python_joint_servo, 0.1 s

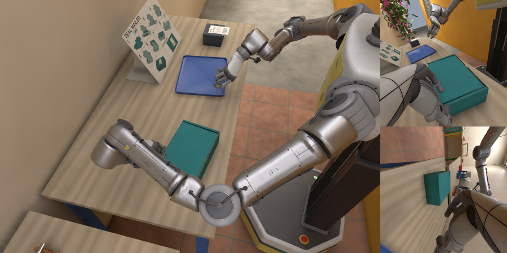R joints 34 48 -54 137 31 -51 -32, 537 -45 162, 75 17 -64, -23 97 0, 29, tips 15 19 122, 16 82 123, 7 47 80, -11 43 71. L joints 42 58 -24 77 108 -106 -58, 570 409 130, -34 -1 -94, -1 100 0, 17, tips 16 -27 122, 18 -74 123, 7 -47 80, -11 -43 71. Torso joints 713. Base. Camera 249 794 957, 28 -56 -78, -91 -41 -3
right.servo_j([0.592, 0.840, -0.940, 2.399, 0.533, -0.882, -0.566])
right.gripper.move(0.029)
right.move_thumb(0.015, 0.019, 0.122)
right.move_index(0.016, 0.082, 0.123)
right.move_middle(0.007, 0.047, 0.080)
right.move_ring(-0.011, 0.043, 0.071)
left.servo_j([0.734, 1.007, -0.425, 1.351, 1.888, -1.843, -1.007])
left.gripper.move(0.017)
left.move_thumb(0.016, -0.027, 0.122)
left.move_index(0.018, -0.074, 0.123)
left.move_middle(0.007, -0.047, 0.080)
left.move_ring(-0.011, -0.043, 0.071)
torso.move(0.713)
base.move(0.000, 0.000, 0.000)

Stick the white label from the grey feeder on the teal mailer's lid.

right.servo_j([0.592, 0.839, -0.940, 2.399, 0.533, -0.883, -0.566])
right.move_index(0.016, 0.081, 0.123)
left.servo_j([0.734, 1.008, -0.425, 1.343, 1.888, -1.849, -1.017])
left.move_thumb(0.016, -0.028, 0.122)
left.move_index(0.017, -0.074, 0.124)
left.move_middle(0.007, -0.047, 0.079)
base.move(0.002, -0.004, 0.003)
